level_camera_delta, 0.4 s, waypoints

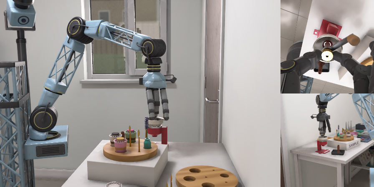R 58 248 1224, 0 100 1, 16 1 -99, 19, tips 0 -22 175, 30 100 175, 0 19 177, -30 107 170. Camera 417, 0 14 99, 100 1 0

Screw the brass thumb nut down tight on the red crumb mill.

R502499500500521500485t500528487i500497501m500459477r500492504
